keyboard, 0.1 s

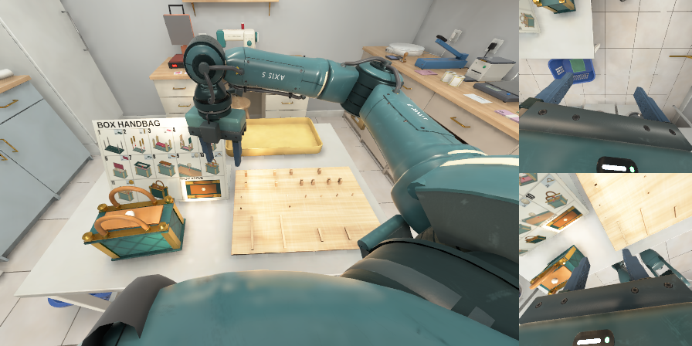R -86 299 338, 0 100 -1, 98 0 -21, 60. L -606 156 41, 0 100 1, -17 1 -98, 110. Base. Head -29 46. Camera 582, 0 72 70, 100 0 0

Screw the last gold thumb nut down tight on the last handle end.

esc
